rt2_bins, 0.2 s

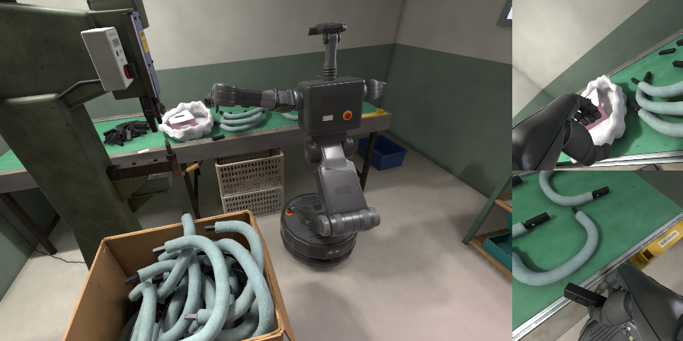R 404 -99 856, 8 56 -82, 52 -73 -45, 6, tips 15 32 124, 15 62 125, 6 45 63, -10 43 56, -22 42 51. L 397 589 955, 30 11 -95, -88 -34 -32, 47, tips 15 -16 124, 21 -78 125, 4 -78 125, -12 -78 122, -27 -81 109. Base. Camera -1124 541 1494, 82 -10 -57, -17 -98 -7

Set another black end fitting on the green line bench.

0 121 150 103 144 139 125 255 128 128 128 128 128 128 128 128 128 128 128 128 128 128 128 123 136 106 123 142 124 132 128 128 128 128 128 128 128 128 128 128 128 128 128 128 128 128 128 128
